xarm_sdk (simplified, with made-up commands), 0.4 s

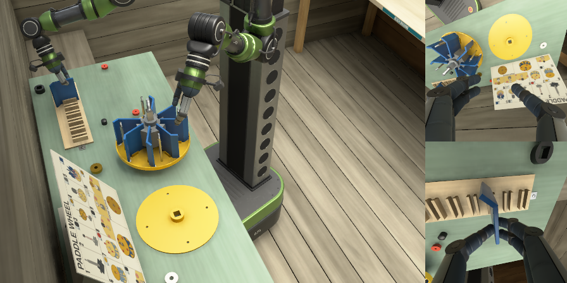R 496 -385 114, -27 -6 -96, -28 -95 13, 1, tips 0 -9 144, 12 9 146, -12 9 146. L 445 299 392, 26 -23 -94, 64 77 0, 52, tips 0 35 145, 12 -34 146, -12 -34 147. Base. Camera 978 1082 1230, -45 -54 -71, -77 64 -1
right.set_servo_cartesian([496.1, -384.8, 113.9, 172.1, 14.0, -18.3])
right.set_gripper_position(7)
right.move_thumb(0.0, -9.3, 144.1)
right.move_index(11.5, 8.9, 146.4)
right.move_middle(-11.5, 8.7, 146.2)
left.set_servo_cartesian([445.1, 299.5, 391.7, -179.9, 20.3, 140.0])
left.set_gripper_position(352)
left.move_thumb(0.0, 35.0, 145.4)
left.move_index(11.5, -34.3, 146.0)
left.move_middle(-11.5, -34.3, 146.8)
base.move(0.0, 0.0, 0.0)

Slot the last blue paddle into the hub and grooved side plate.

right.set_servo_cartesian([489.1, -369.3, 158.1, 168.1, -4.8, -0.3])
right.set_gripper_position(0)
right.move_thumb(0.0, 11.0, 133.6)
right.move_index(11.5, -8.6, 137.9)
right.move_middle(-11.5, -8.7, 137.8)
left.set_servo_cartesian([445.1, 299.3, 391.7, -179.8, 20.4, 140.0])
left.set_gripper_position(354)
left.move_thumb(0.0, 34.6, 145.6)
left.move_index(11.5, -34.7, 146.1)
left.move_middle(-11.5, -34.1, 146.8)
base.move(0.0, 0.1, 0.0)
